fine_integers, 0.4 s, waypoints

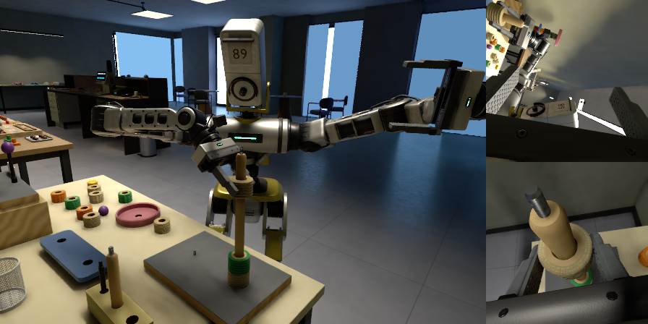R 467 25 289, 40 66 -64, 86 -52 0, 54. L 480 343 499, -1 -100 2, 14 2 99, 110. Base. Camera 1105 89 533, -96 -9 -28, -10 99 2
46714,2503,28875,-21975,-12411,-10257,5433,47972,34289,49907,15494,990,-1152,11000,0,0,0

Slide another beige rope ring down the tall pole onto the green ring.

46656,2473,18572,-21980,-12418,-10253,4434,47964,34299,49911,15490,989,-1151,11000,-3,4,3
